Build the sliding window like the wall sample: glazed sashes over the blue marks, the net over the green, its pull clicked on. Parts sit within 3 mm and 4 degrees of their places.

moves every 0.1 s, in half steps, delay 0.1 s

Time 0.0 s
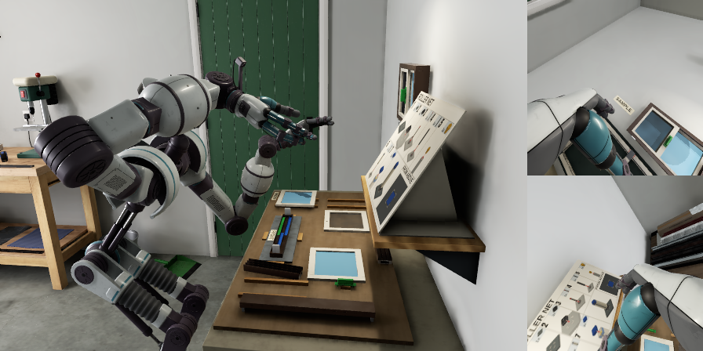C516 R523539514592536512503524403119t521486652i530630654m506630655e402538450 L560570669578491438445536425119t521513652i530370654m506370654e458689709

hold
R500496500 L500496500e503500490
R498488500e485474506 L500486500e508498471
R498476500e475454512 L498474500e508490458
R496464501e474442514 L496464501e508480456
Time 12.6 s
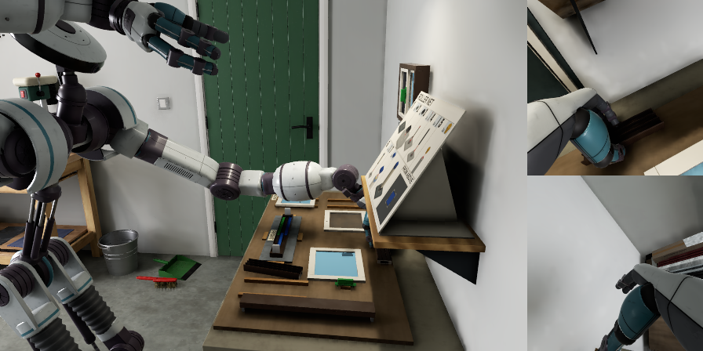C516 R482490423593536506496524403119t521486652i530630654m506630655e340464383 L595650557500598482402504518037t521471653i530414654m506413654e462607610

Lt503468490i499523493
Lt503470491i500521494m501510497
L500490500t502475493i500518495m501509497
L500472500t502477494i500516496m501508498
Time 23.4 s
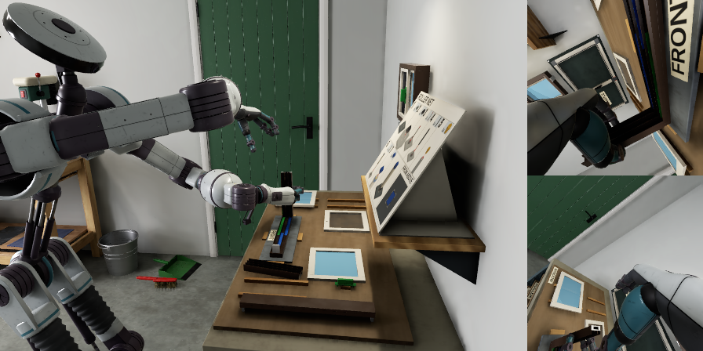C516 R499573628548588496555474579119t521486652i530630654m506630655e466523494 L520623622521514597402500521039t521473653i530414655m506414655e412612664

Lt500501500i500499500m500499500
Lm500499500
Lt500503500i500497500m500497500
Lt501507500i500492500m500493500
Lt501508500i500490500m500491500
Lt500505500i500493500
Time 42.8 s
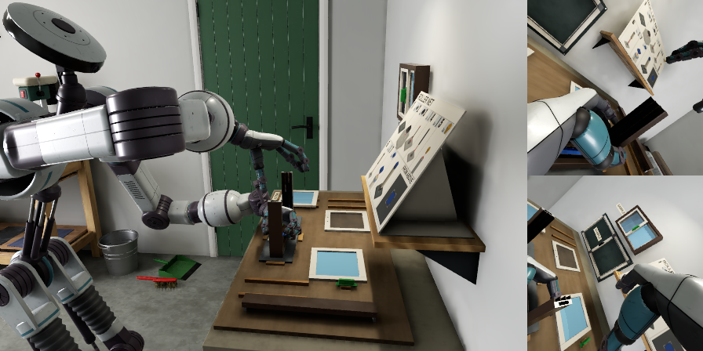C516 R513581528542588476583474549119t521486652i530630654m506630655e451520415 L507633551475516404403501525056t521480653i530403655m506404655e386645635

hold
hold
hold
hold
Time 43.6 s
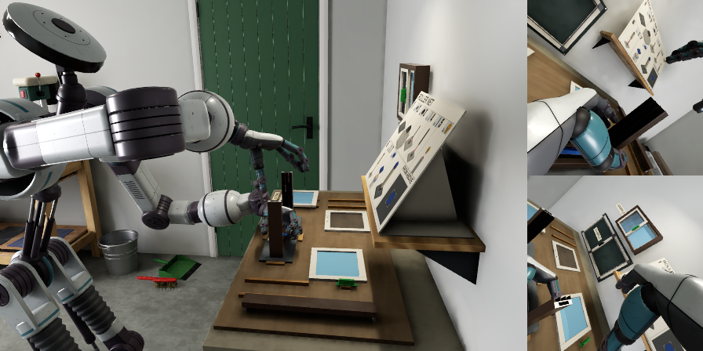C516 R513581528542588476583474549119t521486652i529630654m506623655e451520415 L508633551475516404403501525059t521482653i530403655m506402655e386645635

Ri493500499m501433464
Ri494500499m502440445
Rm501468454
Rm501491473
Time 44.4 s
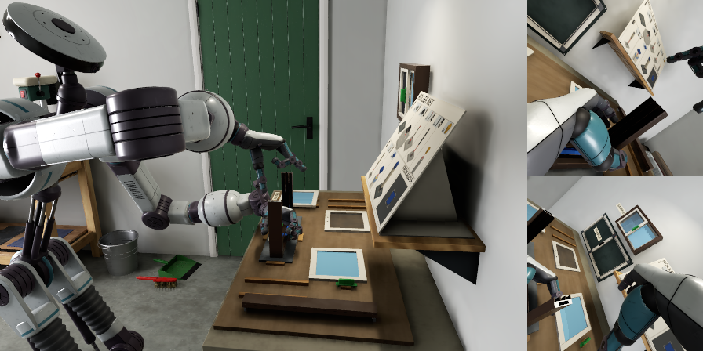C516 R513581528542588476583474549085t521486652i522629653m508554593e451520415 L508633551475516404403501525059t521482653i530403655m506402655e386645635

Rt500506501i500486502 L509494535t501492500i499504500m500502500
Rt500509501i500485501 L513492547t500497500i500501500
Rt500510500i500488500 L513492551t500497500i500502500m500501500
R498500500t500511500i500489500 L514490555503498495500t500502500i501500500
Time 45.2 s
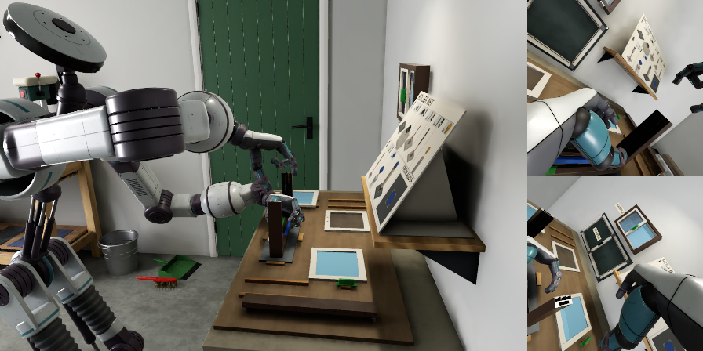C516 R512581528541588477584473547046t522509653i523597645m508554593e451521414 L511630568482527405403511521052t522478653i530406655m506405654e385641642

R497512496505506507500t501511487i502491491 L492490501518490471500
R504518499505510507500t502511482i501497496 L493488505518492471500
R508526501508512511500t502509486i501497499 L493486509518492471500
R514538502508516513500t501509492i500497499 L494482513516492469500
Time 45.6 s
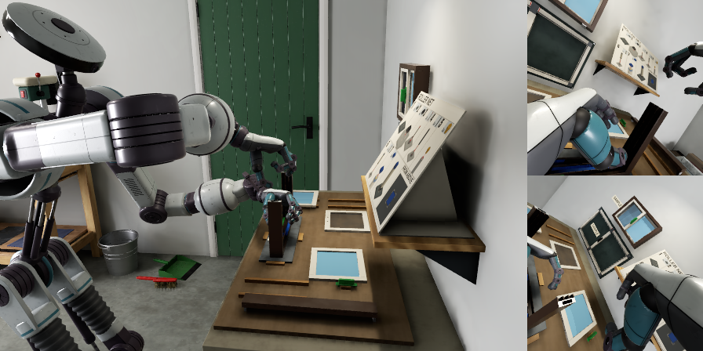C516 R512585527533592478589477540028t524523636i525590635m508554593e452524415 L510628569497543410406529517052t522478653i530406655m506405654e380642643

R518548499510520515500t500503498i500497500 L494478517516492469500
R523564495514522516500t500501499 L495474521514494470500
R529574492518524516500t500500499 L497472523510494470500
R531584488520526513500t500503500 L499474524506492475500
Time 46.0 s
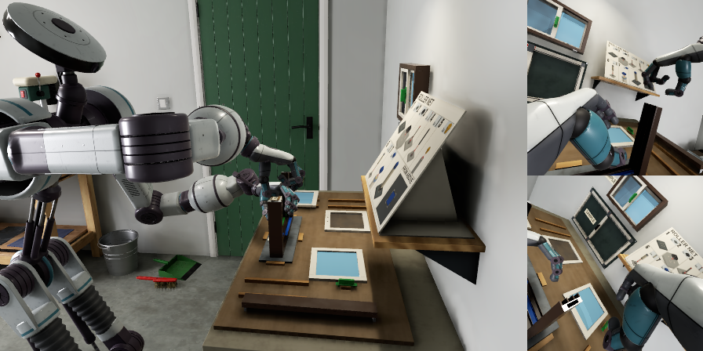C516 R516599527519597484596485522023t524527633i525587635m508554593e454534417 L510623574512551415414548517052t522478653i530406655m506405654e375643642

R532586483521526509500t500502499i500498499 L501476524505492477500
R533588477523526507500t501504499i501495498m500500497 L501478522501492482500
R533590473525524505500t500499500i500500499m500501500 L501480522500490484500
R530590469526522500500t500500501i500502501m500500501 L503484520500490486500
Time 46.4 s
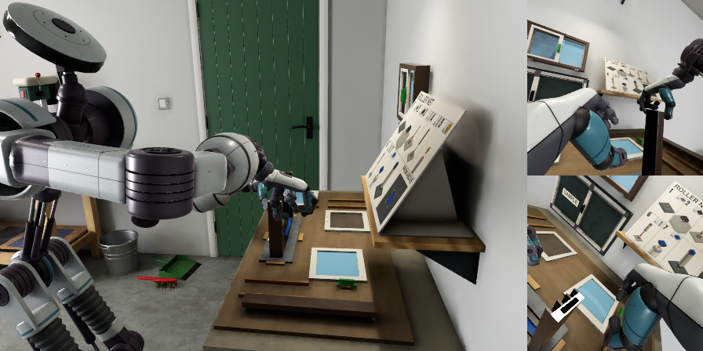C516 R523618523511599498599489501019t524530632i526584634m508554591e453550415 L511618579526550418421560512052t522478653i530406655m506405654e371645639

R528586468528520498500 L503486518500490488500
R524574470526516496500 L504490516501492490500
R519558475520512497500 L504492514499492492500
R514542482516508496500 L503496508499494494500
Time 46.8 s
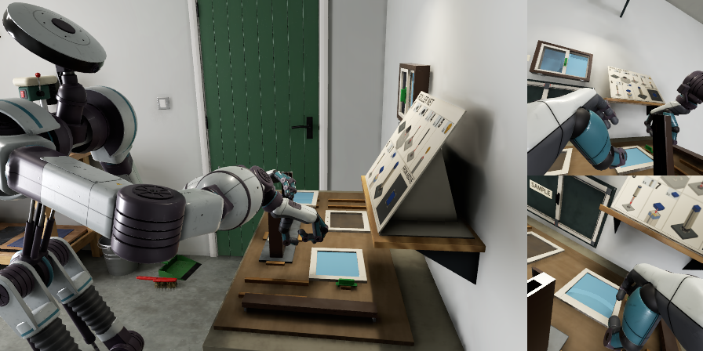C516 R528634517512598514599490486021t524529634i525587635m508554593e447565409 L512616583535548420426566507052t522478653i530406655m506405654e369647636

R508530487510506497500 L501498504
R505516493506504497500 L500498502500498498500
L500500502
R500500500
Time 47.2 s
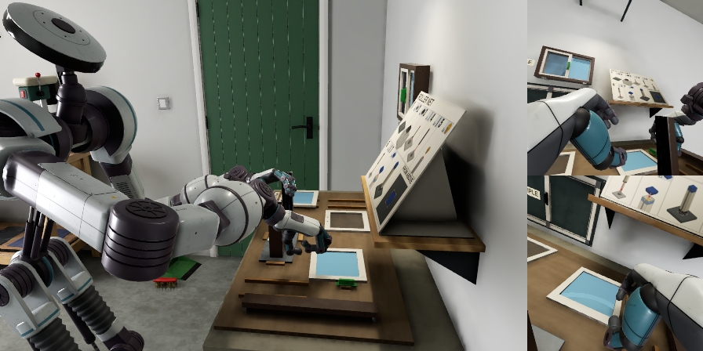C516 R529639515515597519598489483021t524529634i525587635m508554593e445569407 L512615583537547420427568506052t522478653i530406655m506405654e368647634

R500500500
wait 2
R502516498
R506532497
R508544499
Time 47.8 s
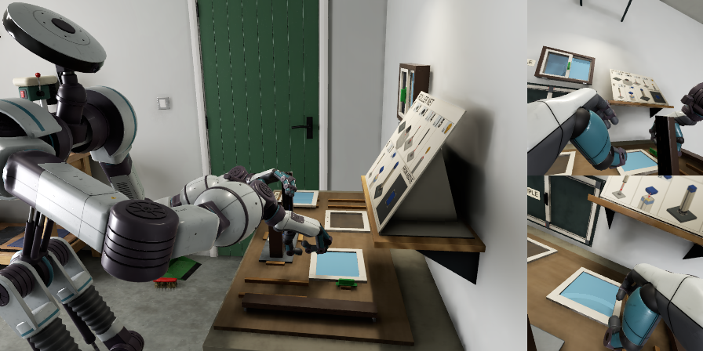C516 R530642515515597519598489483021t524529634i525587635m508554593e445570408 L512615583537547420427568506052t522478653i530406655m506405654e368647634

R508546501500502500500
R508544501
R507536503
R505530505
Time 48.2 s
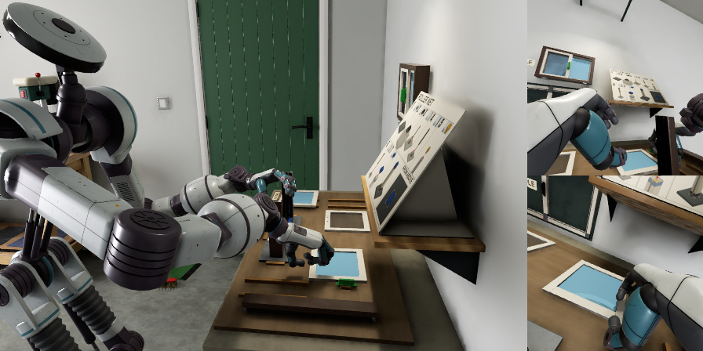C516 R531650515515597519598489482021t524529634i525587635m508554593e445576410 L512615583537547420427568506052t522478653i530406655m506405654e368647634

R505526507
R503518506
hold
hold
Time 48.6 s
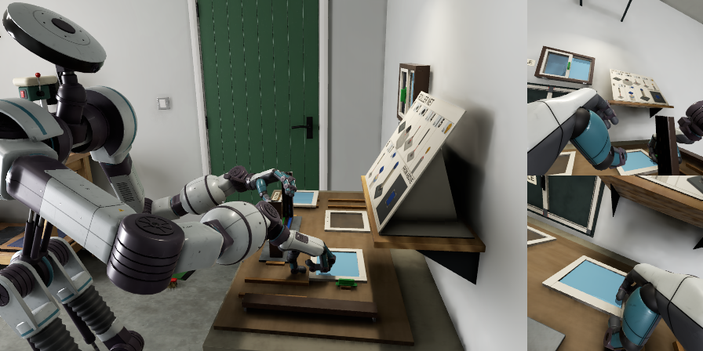C516 R532655516515597519598489482021t524529634i525587635m508554593e445578412 L512615583537547420427568506052t522478653i530406655m506405654e368647634

hold
R500502498
R500506500
R500510500
R500510500
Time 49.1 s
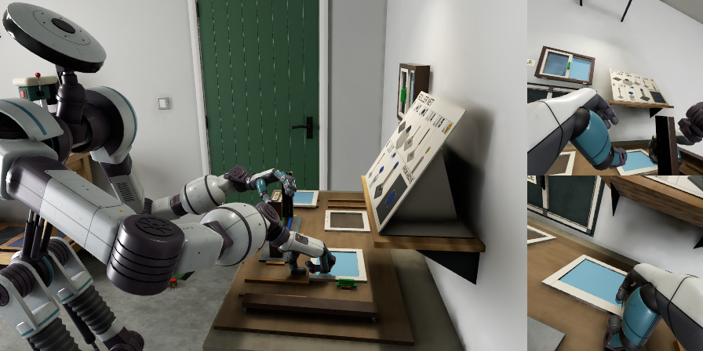C516 R532656516515597519598489482020t524529634i526586635m508554593e445578412 L512615583537547420427568506052t522478653i530406655m506405654e368647634

R500508500e502498502
R500500500
hold
hold
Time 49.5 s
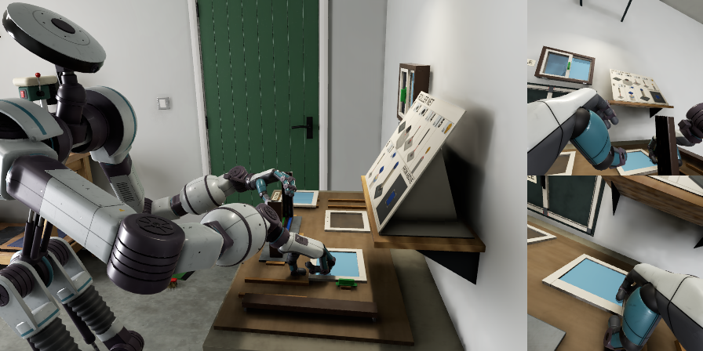C516 R532656516515597519598488482020t524530633i526586635m508554593e445578412 L512615583537547420427568506052t522478653i530406655m506405654e368647634

Ri499500500
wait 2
Rt500503500i500498500
Rt500505500i501495500
hold
Rt500503500i501495500
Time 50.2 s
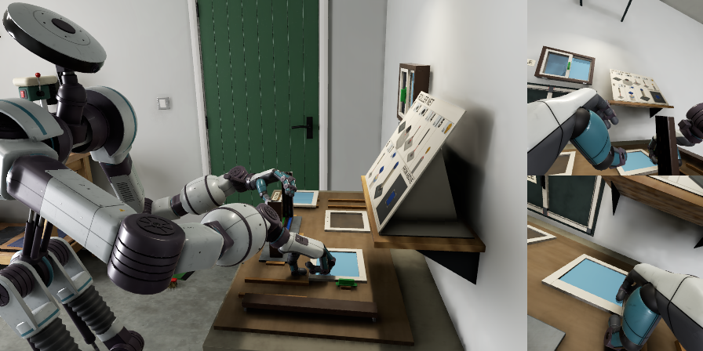C516 R532656516515597519598488482016t524533634i526583635m508554593e445578412 L512615583537547420427568506052t522478653i530406655m506405654e368647634

Ri500495500
Rt500501499i500495500
Rt500502499i500495500
Rt500503500i501495501
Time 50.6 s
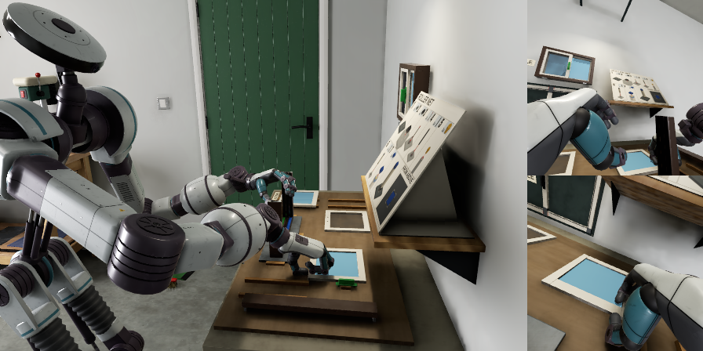C516 R532656516515597519598488482010t524535633i526578635m508554593e445578412 L512615583537547420427568506052t522478653i530406655m506405654e368647634

Rt500504500i501496500
Rt500499500i501495500
Ri500495500
Rt500500499i499500500
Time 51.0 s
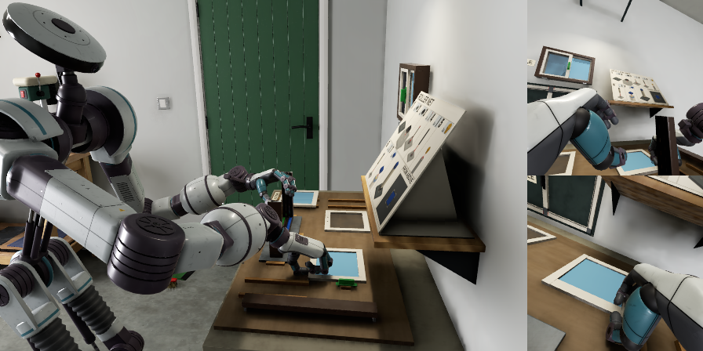C516 R532656516515597519598488482006t524537633i527572635m508554593e445578412 L512615583537547420427568506052t522478653i530406655m506405654e368647634

Rt500505499i500499499m500500498
Rm500500496
Rt500505499i500498499
Rt500505499i500496499m500500496
